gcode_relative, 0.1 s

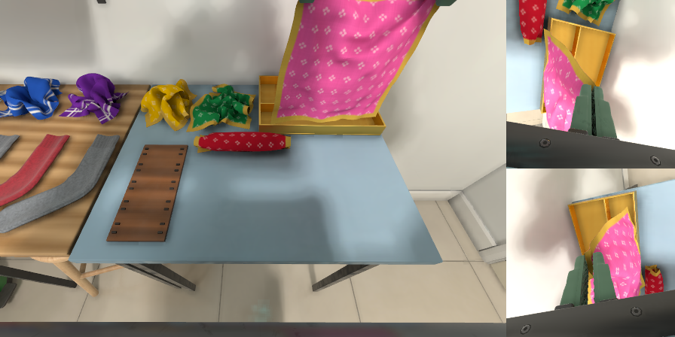R 602 -262 281, 48 0 -88, -88 0 -48, 8. L 597 -72 284, 49 -1 -87, 87 0 49, 1. Base. Head 0 54. Camera 242 0 371, 58 0 -81, 0 -100 0

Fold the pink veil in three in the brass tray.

T1 G91 G1 X6.1 Y-0.2 Z-0.5 A0.0 B-0.8 C-0.4 S4.6
T2 G91 G1 X6.0 Y-0.1 Z0.4 A0.1 B-0.6 C0.0 S0.0
